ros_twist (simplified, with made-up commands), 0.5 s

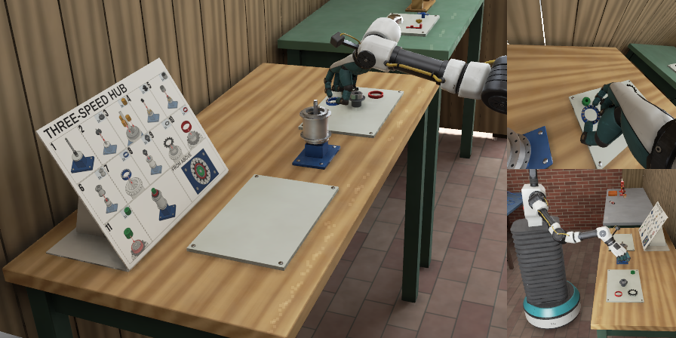R 547 -640 83, 27 15 -95, 49 -87 0, 22, tips 17 21 107, 17 71 108, 6 44 64, -10 42 57, -22 41 52. Base. Camera 428 1012 735, 18 -88 -45, -98 -17 -6

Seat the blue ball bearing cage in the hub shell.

twist: {linear: {x: 0.049, y: 0.194, z: 0.130}, angular: {x: 0.02, y: -0.04, z: 0.15}}
gripper: {position: 0.006}
thumb: {thumb_x: 0.000, thumb_y: 0.000, thumb_z: 0.000}
index: {index_x: 0.000, index_y: 0.000, index_z: 0.000}
middle: {middle_x: 0.000, middle_y: 0.000, middle_z: 0.000}
ring: {ring_x: 0.000, ring_y: 0.000, ring_z: 0.000}
little: {little_x: 0.000, little_y: 0.000, little_z: 0.000}
cmd_vel: {linear: {x: 0.000, y: 0.000}, angular: {z: 0.000}}
